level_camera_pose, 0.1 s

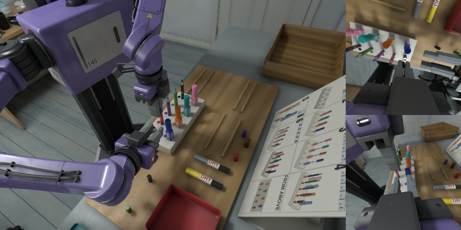R -85 466 360, 35 36 86, 92 2 -39, 21. L -82 451 424, 0 100 0, -45 0 -89, 8. Base. Camera 610, -6 74 67, 100 7 0
R479617340535536586592502461021 L480613356500600500455500411008 B500500500

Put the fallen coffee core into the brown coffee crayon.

R476623332526573563591503459021 L475621356500600500449500414007
